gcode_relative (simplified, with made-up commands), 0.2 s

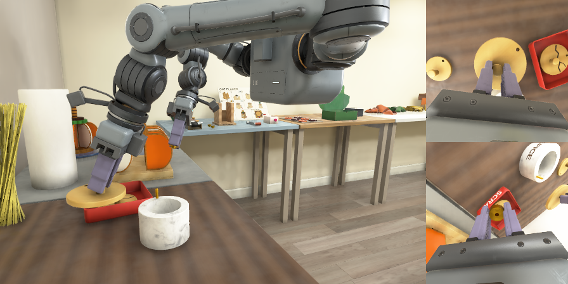R 416 61 159, 36 35 -87, 24 86 45, 27. L 605 295 145, 40 -15 -91, -37 -93 -1, 20. Base. Camera 570 819 324, -33 -92 -21, -94 34 0

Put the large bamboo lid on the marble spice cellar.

T1 G91 G1 X0.0 Y0.0 Z0.0 A0.0 B0.0 C0.0 S0.4
T2 G91 G1 X-41.3 Y-0.1 Z17.6 A-0.3 B0.3 C-7.7 S0.3
